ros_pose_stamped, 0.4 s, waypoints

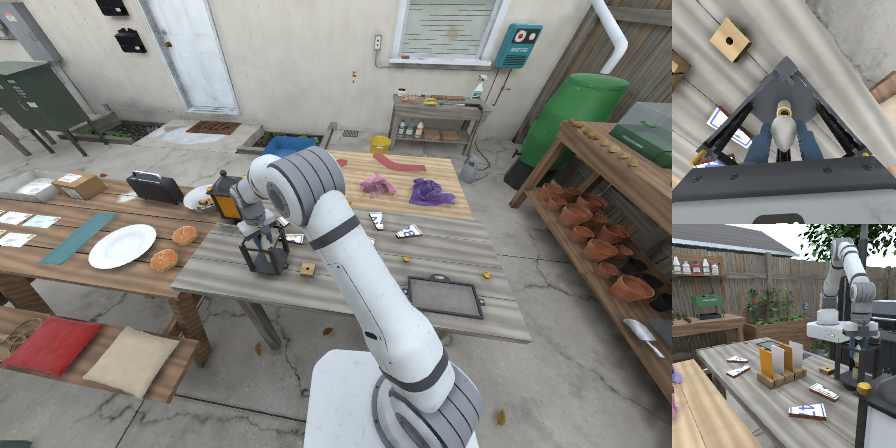R 493 447 135, 1 0 -100, -72 69 -1, 32. Base. Camera 4 156 760, 69 5 -72, 7 -100 0
pose: {position: {x: 0.4929, y: 0.4465, z: 0.1354}, orientation: {x: -0.394, y: 0.919, z: -0.002, w: 0.003}}
gripper: {position: 0.0322}
base: {forward: 0.0000, left: 0.0000, turn_left: 0.000}

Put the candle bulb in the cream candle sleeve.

pose: {position: {x: 0.4918, y: 0.4457, z: 0.1293}, orientation: {x: -0.394, y: 0.919, z: 0.004, w: 0.005}}
gripper: {position: 0.0293}
base: {forward: 0.0001, left: 0.0000, turn_left: 0.000}
